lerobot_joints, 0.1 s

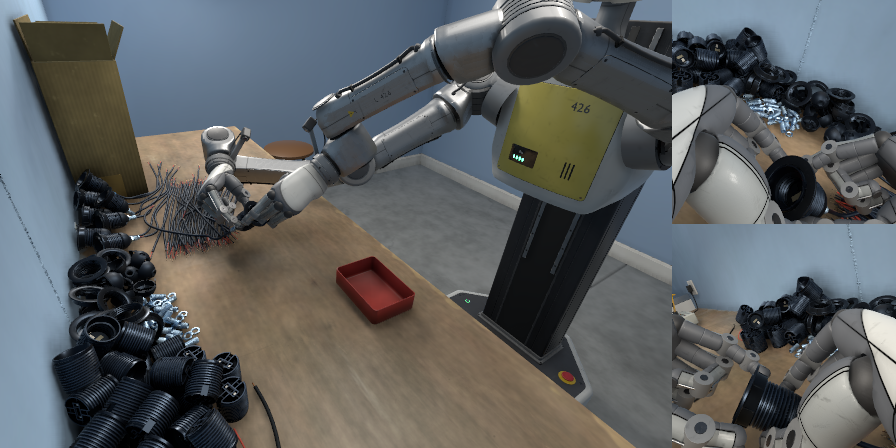R joints 55 18 44 40 -130 102 151, 746 -227 81, -32 76 -56, 86 48 16, 17, tips 15 26 134, 17 70 135, 7 49 68, -11 47 60. L joints 119 4 -119 68 -114 49 -10, 729 -209 103, 49 -56 -66, -76 -66 0, 35, tips 13 -14 134, 16 -83 135, 7 -47 74, -11 -45 66. Torso joints 547. Camera 934 392 455, -47 -72 -51, -85 53 4
{"right_j1.pos": 55.1, "right_j2.pos": 17.7, "right_j3.pos": 44.4, "right_j4.pos": 40.4, "right_j5.pos": -129.7, "right_j6.pos": 101.7, "right_j7.pos": 150.5, "right_grip.pos": 17, "right_thumb_x.pos": 14.6, "right_thumb_y.pos": 26.3, "right_thumb_z.pos": 134.0, "right_index_x.pos": 16.5, "right_index_y.pos": 70.4, "right_index_z.pos": 135.0, "right_middle_x.pos": 7.4, "right_middle_y.pos": 49.3, "right_middle_z.pos": 67.8, "right_ring_x.pos": -10.9, "right_ring_y.pos": 47.0, "right_ring_z.pos": 60.3, "left_j1.pos": 119.2, "left_j2.pos": 4.1, "left_j3.pos": -118.8, "left_j4.pos": 67.5, "left_j5.pos": -114.5, "left_j6.pos": 49.4, "left_j7.pos": -10.1, "left_grip.pos": 34, "left_thumb_x.pos": 12.6, "left_thumb_y.pos": -14.2, "left_thumb_z.pos": 133.9, "left_index_x.pos": 16.3, "left_index_y.pos": -83.2, "left_index_z.pos": 134.9, "left_middle_x.pos": 6.8, "left_middle_y.pos": -47.1, "left_middle_z.pos": 74.1, "left_ring_x.pos": -10.8, "left_ring_y.pos": -44.7, "left_ring_z.pos": 65.7, "t1.pos": 547.1}

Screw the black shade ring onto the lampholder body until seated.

{"right_j1.pos": 55.1, "right_j2.pos": 17.7, "right_j3.pos": 44.4, "right_j4.pos": 40.5, "right_j5.pos": -129.7, "right_j6.pos": 101.6, "right_j7.pos": 150.6, "right_grip.pos": 2, "right_thumb_x.pos": 22.7, "right_thumb_y.pos": 65.7, "right_thumb_z.pos": 117.8, "right_index_x.pos": 24.7, "right_index_y.pos": 30.8, "right_index_z.pos": 114.7, "right_middle_x.pos": 7.4, "right_middle_y.pos": 49.3, "right_middle_z.pos": 67.9, "right_ring_x.pos": -10.9, "right_ring_y.pos": 47.0, "right_ring_z.pos": 60.4, "left_j1.pos": 119.3, "left_j2.pos": 4.1, "left_j3.pos": -118.7, "left_j4.pos": 67.7, "left_j5.pos": -114.4, "left_j6.pos": 49.5, "left_j7.pos": -10.0, "left_grip.pos": 36, "left_thumb_x.pos": 11.6, "left_thumb_y.pos": -11.2, "left_thumb_z.pos": 133.9, "left_index_x.pos": 16.3, "left_index_y.pos": -85.2, "left_index_z.pos": 134.9, "left_middle_x.pos": 6.8, "left_middle_y.pos": -47.2, "left_middle_z.pos": 74.0, "left_ring_x.pos": -10.8, "left_ring_y.pos": -44.4, "left_ring_z.pos": 66.2, "t1.pos": 547.1}
